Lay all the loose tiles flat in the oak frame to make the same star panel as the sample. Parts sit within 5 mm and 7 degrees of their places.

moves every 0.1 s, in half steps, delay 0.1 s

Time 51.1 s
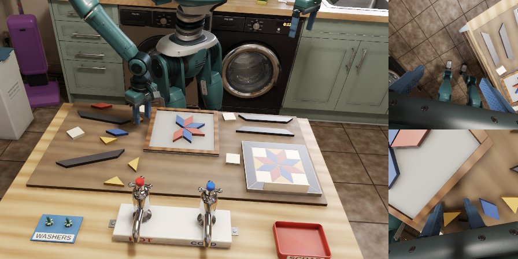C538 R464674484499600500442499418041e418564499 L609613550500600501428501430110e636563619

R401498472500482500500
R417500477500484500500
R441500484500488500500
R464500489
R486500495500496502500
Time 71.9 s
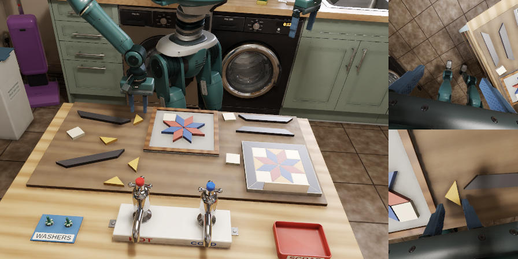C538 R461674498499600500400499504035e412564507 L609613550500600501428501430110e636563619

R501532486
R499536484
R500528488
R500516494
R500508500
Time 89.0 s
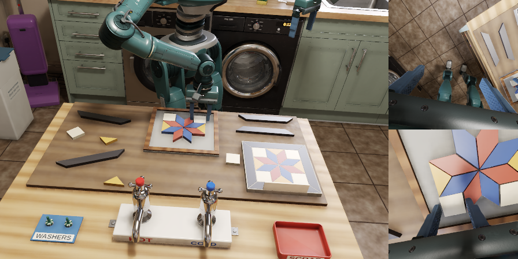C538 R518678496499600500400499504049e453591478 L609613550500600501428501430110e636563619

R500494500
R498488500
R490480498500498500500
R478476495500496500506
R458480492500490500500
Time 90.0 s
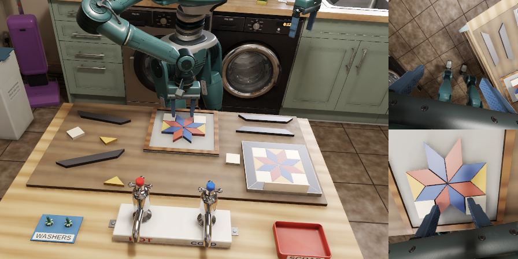C538 R499673493500600499401500490055e434581485 L609613550500600501428501430110e636563619

R393500478500478500500
R393500480498478502500
R395500478500478502500
R393500478500478500500e456458558
R393500478500478500500
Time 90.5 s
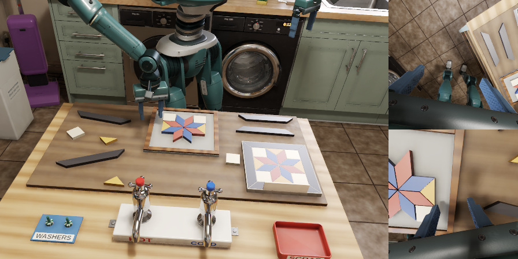C538 R471673487499600500404499470055e417568500 L609613550500600501428501430110e636563619

R393500478500478500500
R393500478500478502500
R393498478500478500500
R393498478500478500500e489476528
R393500478500478500500e489484526
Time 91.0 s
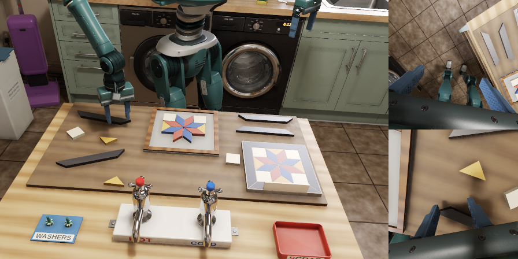C538 R443673481500600500412500453055e410558511 L609613550500600501428501430110e636563619

R395500478500478502500e491492522
R395502478500478502500e491498520
R407502480500478500500e491508516
R423502485500480500500e491512514
R448502490500486502500
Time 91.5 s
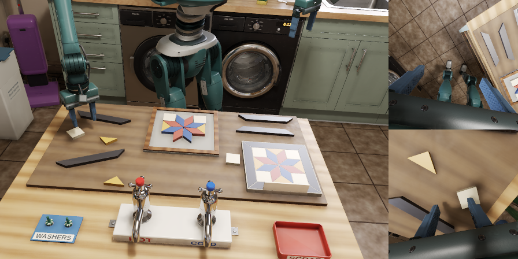C538 R416673476500600500422500437055e408556517 L609613550500600501428501430110e636563619

R468502493500492502500
R486502497
hold
hold
R504518494
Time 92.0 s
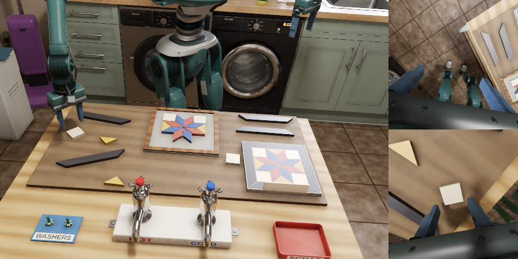C538 R408673474499600500427500432055e407558518 L609613550500600501428501430110e636563619

R510534490500498498500
R512538490
R508528492
R504518496
R502510498
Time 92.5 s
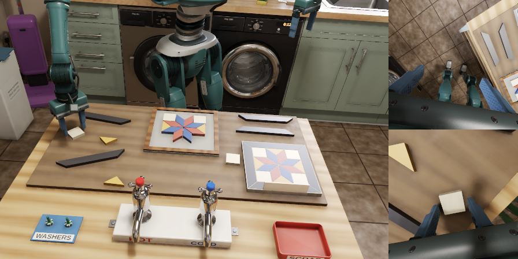C538 R410680472500600500427501431055e409562513 L609613550500600501428501430110e636563619

hold
hold
R498500502500500500485
hold
R500500500
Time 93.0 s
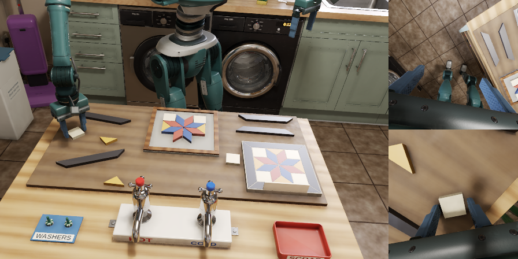C538 R410681472500600500427500431049e409563512 L609613550500600501428501430110e636563619

hold
R500498500
R500492500
R502486500
R510476500500496500500
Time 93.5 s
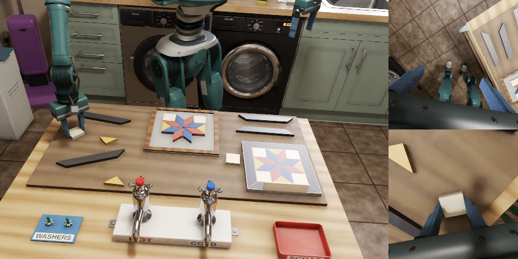C538 R410680472500600500427500431044e409563512 L609613550500600501428501430110e636563619

R522470499500492500500
R546472498500486500500
R568480497500480500500e502488500
R588486497500474500500e506498490
R604490496500472498500e507506484
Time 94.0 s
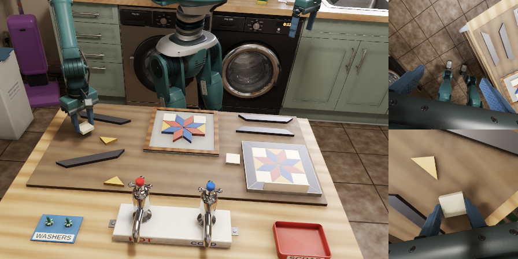C538 R419675472500600500434500425044e409559514 L609613550500600501428501430110e636563619

R612494496500470498500
R612498496500470498500
R610498496500470500500
R610500496500470500500
R610500496500470500500
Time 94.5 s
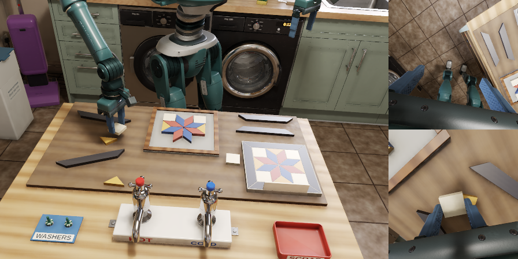C538 R450673471500600500459500409044e413562507 L609613550500600501428501430110e636563619

R612500496500470498500
R610500496500470498500
R608500496500472500500
R596502496500474500500
R580502497500476500500
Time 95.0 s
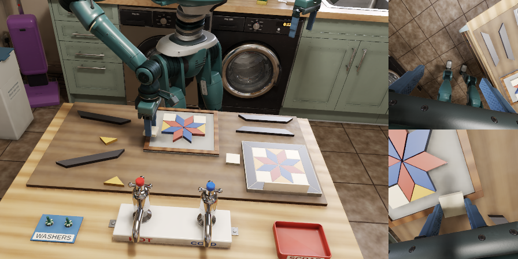C538 R478673470500600500485500401044e422572494 L609613550500600501428501430110e636563619

R554502498500482498500
R534502499500488498500
R516502499
hold
hold
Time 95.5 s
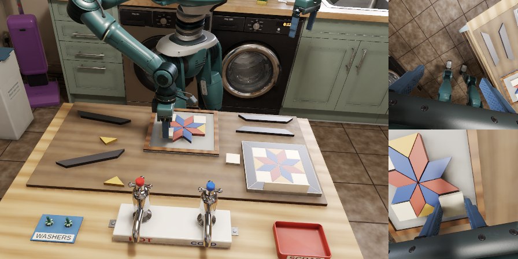C538 R489674469501600500496500400044e429578488 L609613550500600501428501430110e636563619

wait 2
R498508502500500502500
R496516504
R498518504
R500512500
R502508500
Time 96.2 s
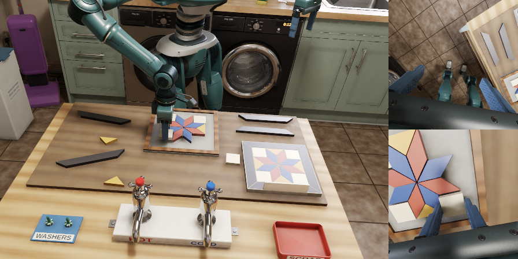C538 R488676470500600500496500400044e430579488 L609613550500600501428501430110e636563619

R502508502
hold
R500502502500500500510
R500500502500500500505
hold
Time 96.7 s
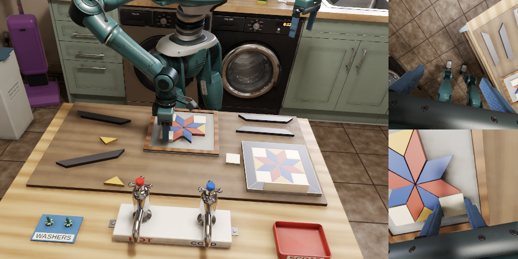C538 R489678470500600500496500400044e431579487 L609613550500600501428501430110e636563619

hold
hold
R500494500
R498488498
R494480492
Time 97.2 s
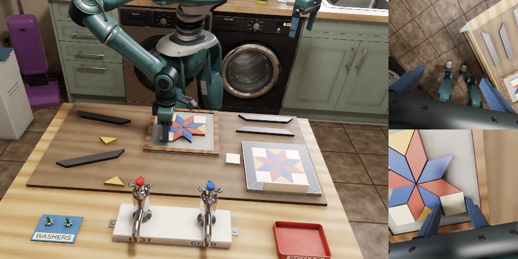C538 R489677470500600500496500400049e431579488 L609613550500600501428501430110e636563619

R487476482500500500492
R477482463
R464490447
R451496432
R443500422
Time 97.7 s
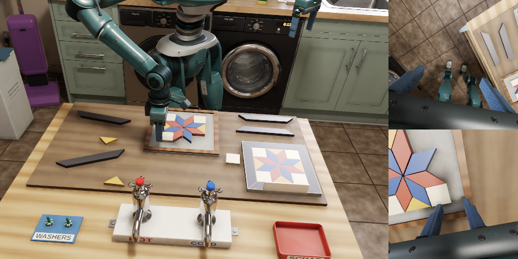C538 R484673463500600500496500400041e428577489 L609613550500600501428501430110e636563619

R439500416498500502500
R439500414
R441500416500502502500
R441500416
R439500416500504500500
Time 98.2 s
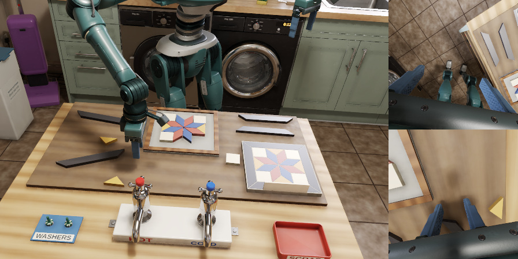C538 R467673440499600501495501400041e428577489 L609613550500600501428501430110e636563619

R439502418498506500500
R447504426498506500500e533516479
R456504440498506502500
R470500455
R479502475
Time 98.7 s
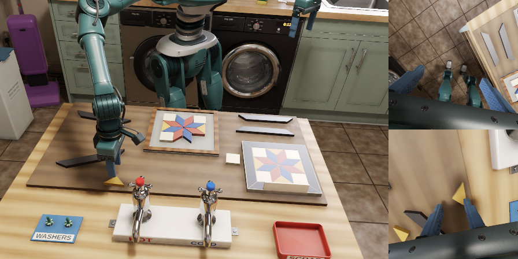C538 R454674421500600500491500400041e436581484 L609613550500600501428501430110e636563619

R490500488500502500500
hold
hold
hold
R508518498
R514534497
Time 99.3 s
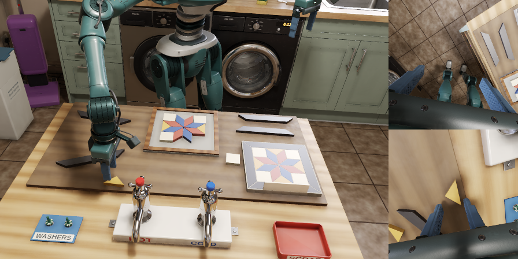C538 R452674419500600500490500401041e438583483 L609613550500600501428501430110e636563619

R518538499500500498500
R512528500
R506516500
R502508500
hold
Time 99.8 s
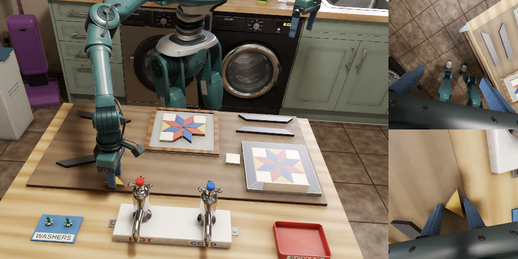C538 R455681419501600500490500401041e442587482 L609613550500600501428501430110e636563619

hold
R500500500500500500485
hold
hold
hold
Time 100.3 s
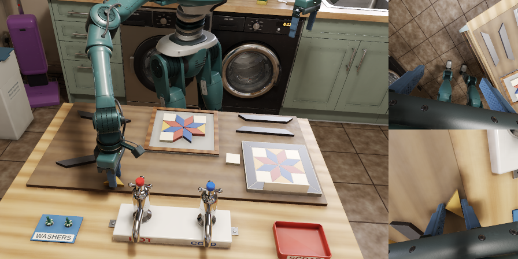C538 R455681419501600500489500401030e443588482 L609613550500600501428501430110e636563619

hold
R500494500
R502486502
R506474508
R517468517500498500500
R531470533
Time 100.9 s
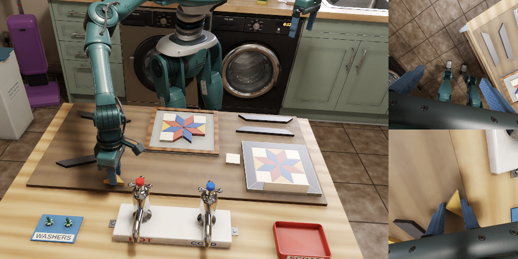C538 R456679419501600500490500401030e441586482 L609613550500600501428501430110e636563619

R548480548500498500500
R564488564500498500500
R575492573
R579492579502496498500
R581494581
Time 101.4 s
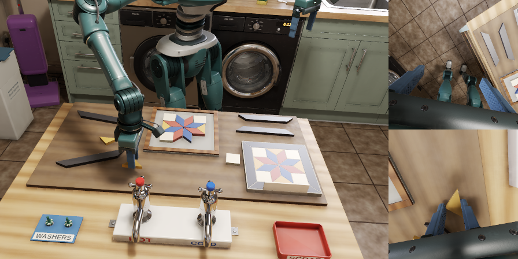C538 R469674433500600500491499400030e433579486 L609613550500600501428501430110e636563619

R581498581
R581500581500498500500
R579500579500496500500
R577500579
R569502569502498500500e527508483
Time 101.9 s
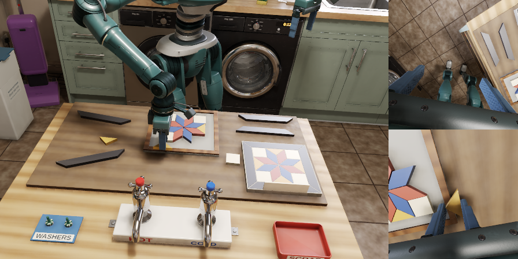C538 R490673453500600499494499400030e434580485 L609613550500600501428501430110e636563619

R558504558502498500500
R541502538
R523502525
R510502512
hold
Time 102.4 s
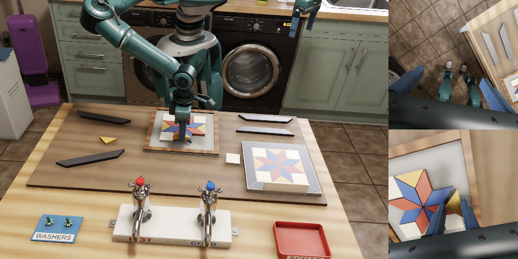C538 R503673466500600500496500400030e439582482 L609613550500600501428501430110e636563619

R500500500
hold
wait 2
R498510500500498500500
R496520502
R496520502
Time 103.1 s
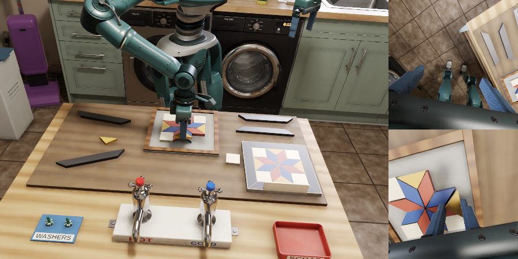C538 R503674467500600500496500400030e440582482 L609613550500600501428501430110e636563619

R498514502
R500510502
R500508504
hold
R500502502500500500510
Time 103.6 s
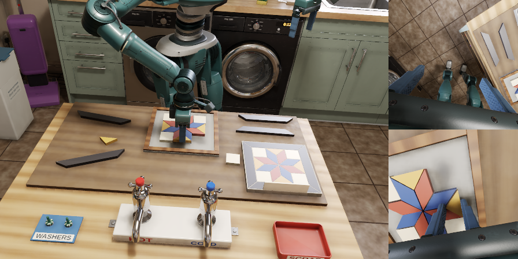C538 R503678468500600500496500400030e441584482 L609613550500600501428501430110e636563619

R500500500500500500505
hold
hold
hold
R500494500
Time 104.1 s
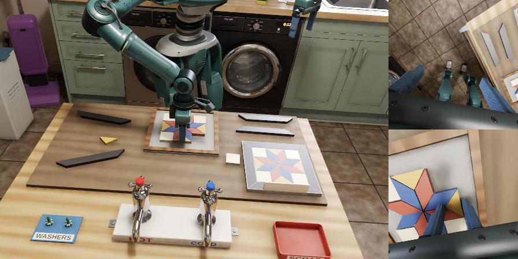C538 R503678468500600500496500400035e441584482 L609613550500600501428501430110e636563619

R502488498
R510480494
R522476489500500500520
R541482480500502500500
R559490470
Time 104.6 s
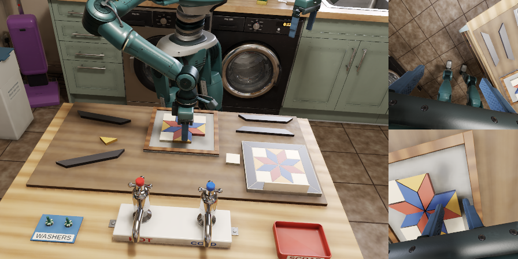C538 R505674466500600500496500400042e441583481 L609613550500600501428501430110e636563619

R578496459500504500500
R592500454500504500500
R600502450498504500500
R598502450498504500500
R586502457498504500500
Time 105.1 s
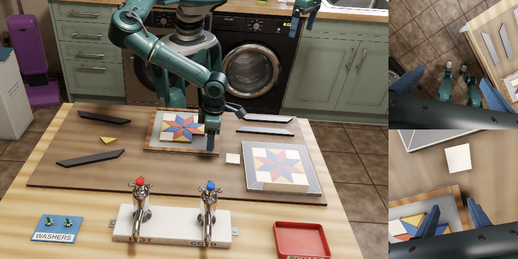C538 R528673455500600500493500400055e459589476 L609613550500600501428501430110e636563619

R571502463498504500500
R549502474
R529502485500502500500
R512502494
R504500498
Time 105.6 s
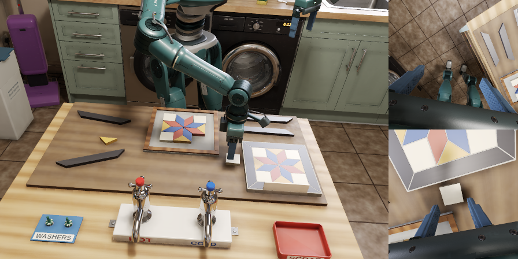C538 R542674448500600501490501400055e477593475 L609613550500600501428501430110e636563619

hold
hold
R506516500e512502502
R510532500e522510503
R514536501
R510528502
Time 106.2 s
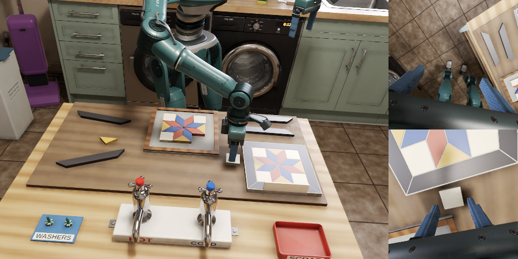C538 R543677448500600500490500400055e480593475 L609613550500600501428501430110e636563619

R506516500
R500508498
R500504500
hold
hold
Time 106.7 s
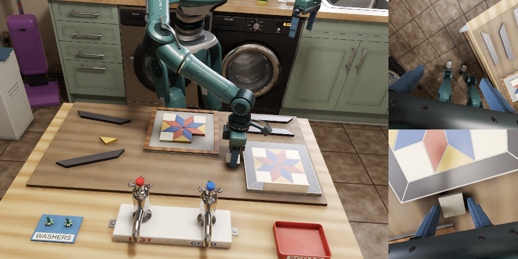C538 R544681448500600500490500400055e483596476 L609613550500600501428501430110e636563619

R500500500500500500485
hold
hold
hold
R500498500
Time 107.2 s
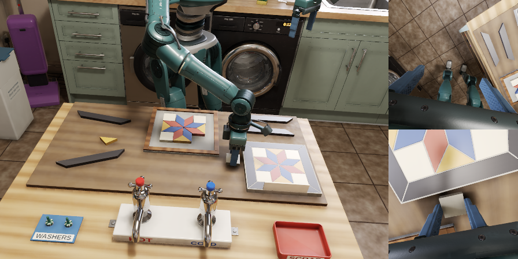C538 R545682448500600500490500400044e483596476 L609613550500600501428501430110e636563619

R500492500
R498484500
R492476506
R481470515500498500500
R461472529
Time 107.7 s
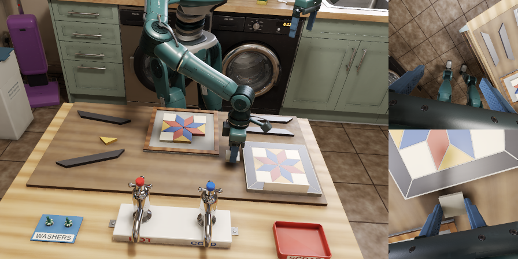C538 R543678449500600500490500400044e481594475 L609613550500600501428501430110e636563619

R444480542500496500500
R424488557502496500500
R414492567502494500500
R418496563
R432500553502496500500
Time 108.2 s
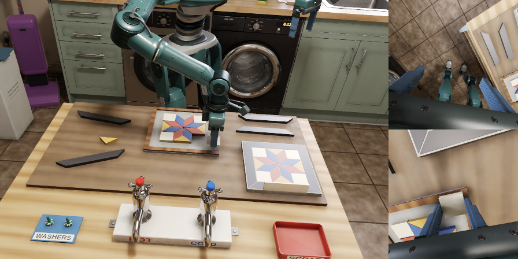C538 R526673462500600500494500400044e461589475 L609613550500600501428501430110e636563619

R453502538
R471502523502498500500
R488500510
R496500504
hold
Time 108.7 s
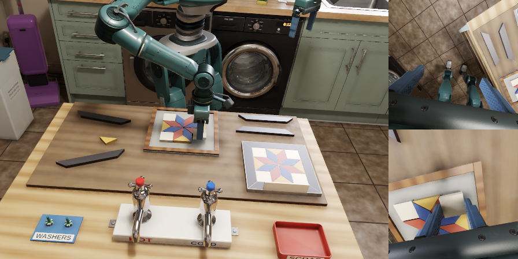C538 R517674469500600501496501400044e450587478 L609613550500600501428501430110e636563619

hold
R500510498
R500518498498500500500
R498518498
R498512500
R498510502
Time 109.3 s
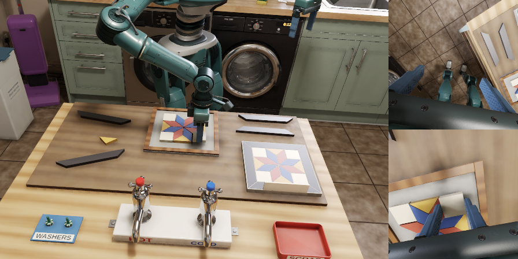C538 R517676469500600500496500400044e451588478 L609613550500600501428501430110e636563619

R498508504
R498506502
R500502500500498500510
R500500500500500500505
hold
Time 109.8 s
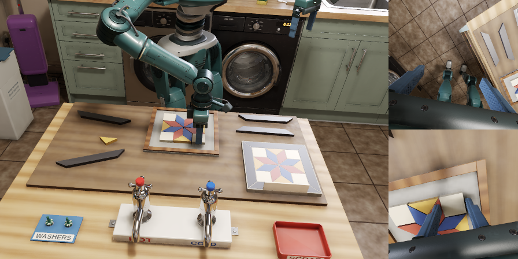C538 R517678469500600500496500400049e451589478 L609613550500600501428501430110e636563619

R500494500
R498488500
R490480498
R476476499
R454482496500500500492
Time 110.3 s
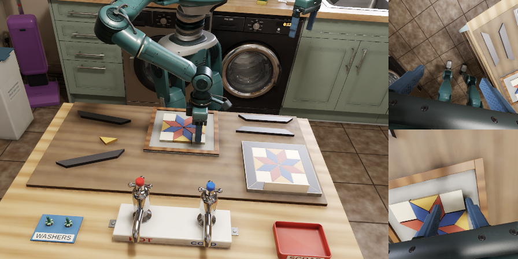C538 R516676469500600500496500400049e450587478 L609613550500600501428501430110e636563619

R434490495
R410496493
R396498494500502502500
R388500494
R388502492502502500500
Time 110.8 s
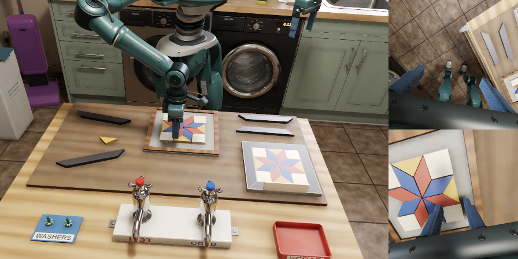C538 R494673468499600499495499400041e435581485 L609613550500600501428501430110e636563619

R388500492502502500500
R388500492500502500500
R388500492500502500500
R388500492
R388500492500502500500e462472545
